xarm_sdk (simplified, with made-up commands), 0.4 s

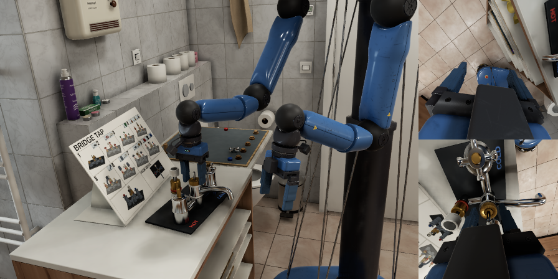R 591 -53 1011, 0 0 -100, -59 81 0, 49. L 464 215 1033, 20 0 -98, 0 -100 0, 94. Base. Camera 1003 980 1564, -39 -85 -36, -90 44 -7
right.set_servo_cartesian([591.3, -53.2, 1011.4, 179.9, 0.0, -143.7])
right.set_gripper_position(440)
left.set_servo_cartesian([464.3, 215.2, 1032.5, 179.9, -11.5, 0.2])
left.set_gripper_position(850)
base.move(0.0, 0.0, 0.0)

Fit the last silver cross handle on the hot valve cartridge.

right.set_servo_cartesian([590.9, -54.1, 1027.3, 179.9, 0.0, -143.8])
left.set_servo_cartesian([464.1, 214.9, 1032.5, 179.9, -11.5, 0.2])
base.move(0.0, 0.1, 0.0)
